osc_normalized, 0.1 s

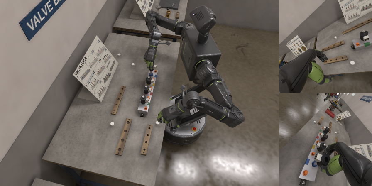R 346 -22 152, 0 2 -100, 48 88 1, 32, tips 15 22 124, 24 70 125, 6 69 125, -10 43 56, -22 42 51. L 342 473 217, 0 1 -100, -100 0 0, 55, tips 15 -12 125, 23 -81 126, 7 -82 125, -10 -40 66, -21 -40 59. Base. Camera 562 1020 1212, -7 -60 -80, -99 13 -1

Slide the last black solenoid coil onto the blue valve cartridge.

[-0.003, 0.002, -0.027, 0.000, 0.000, 0.000, 0.64, 0.000, 0.000, 0.000, 0.000, 0.000, 0.000, 0.000, 0.000, 0.000, 0.000, 0.000, 0.000, 0.000, 0.000, 0.000, 0.000, 0.000, 0.000, 0.000, 0.000, 0.000, -0.14, 0.000, 0.000, 0.000, 0.000, 0.000, 0.000, 0.000, 0.000, 0.000, 0.000, 0.000, 0.000, 0.000, 0.000, 0.000, 0.000, 0.000, 0.000]
